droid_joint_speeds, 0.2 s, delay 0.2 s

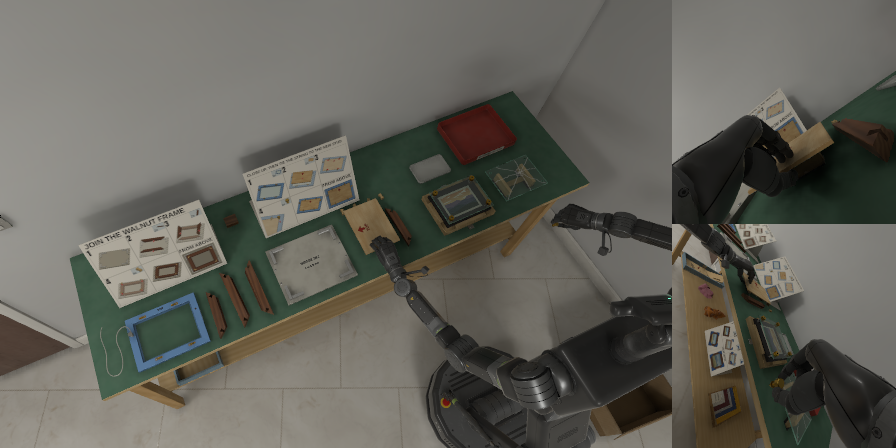R joints 68 83 -80 123 65 -29 1, 440 -286 201, 38 0 -93, 66 70 27, 4, tips 16 33 124, 16 58 126, 6 45 63, -10 43 56, -22 42 51. L joints 28 5 8 54 -57 11 56, 691 289 41, 78 1 -63, -63 -1 -78, 17, tips 15 -23 124, 21 -54 126, 4 -55 126, -12 -56 122, -28 -58 109. Torso joints 391. Base. Camera 55 793 1709, 42 -20 -89, -41 -91 1

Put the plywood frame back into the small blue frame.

[0.00, 0.00, 0.00, 0.00, 0.00, 0.00, 0.00, 1.00, 0.000, 0.000, 0.000, 0.000, 0.000, 0.000, 0.000, 0.000, 0.000, 0.000, 0.000, 0.000, 0.000, 0.000, 0.000, -0.03, -0.07, 0.14, 0.07, 0.10, 0.13, -0.20, 1.00, -0.003, -0.014, -0.005, -0.003, 0.017, -0.003, 0.000, 0.014, -0.003, 0.000, 0.000, 0.000, 0.000, 0.006, -0.004, 0.000, 0.000, 0.000, 0.00]
